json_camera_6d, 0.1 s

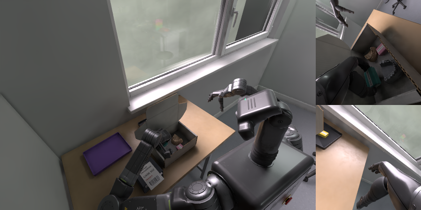R 385 -1 978, 5 77 64, -47 -55 69, 96, tips 15 -12 123, 21 106 124, 4 106 125, -13 107 122, -28 104 102. L 25 227 867, -17 58 80, -74 46 -49, 55, tips 15 -10 125, 24 -80 125, 6 -80 125, -10 -43 56, -22 -41 51. Base. Camera 774, -5 -77 -64
{"right": {"position": [0.385, -0.001, 0.978], "rotation": [-0.883, 0.332, -0.333, -0.468, -0.547, 0.695], "gripper": 0.096, "thumb": [0.015, -0.012, 0.123], "index": [0.021, 0.106, 0.124], "middle": [0.004, 0.106, 0.125], "ring": [-0.013, 0.107, 0.122], "little": [-0.028, 0.104, 0.102]}, "left": {"position": [0.025, 0.227, 0.867], "rotation": [0.649, 0.675, -0.352, -0.741, 0.456, -0.492], "gripper": 0.055, "thumb": [0.015, -0.010, 0.125], "index": [0.024, -0.080, 0.125], "middle": [0.006, -0.080, 0.125], "ring": [-0.010, -0.043, 0.056], "little": [-0.022, -0.041, 0.051]}, "base": [0.000, 0.000, 0.000]}

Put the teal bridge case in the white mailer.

{"right": {"position": [0.385, -0.001, 0.978], "rotation": [-0.883, 0.332, -0.333, -0.468, -0.547, 0.694], "gripper": 0.096, "thumb": [0.015, -0.012, 0.123], "index": [0.021, 0.106, 0.124], "middle": [0.004, 0.106, 0.125], "ring": [-0.013, 0.107, 0.122], "little": [-0.028, 0.104, 0.102]}, "left": {"position": [0.025, 0.241, 0.880], "rotation": [0.648, 0.676, -0.350, -0.742, 0.456, -0.492], "gripper": 0.040, "thumb": [0.016, -0.028, 0.123], "index": [0.023, -0.071, 0.124], "middle": [0.006, -0.070, 0.123], "ring": [-0.010, -0.044, 0.055], "little": [-0.021, -0.040, 0.052]}, "base": [0.000, 0.000, 0.000]}
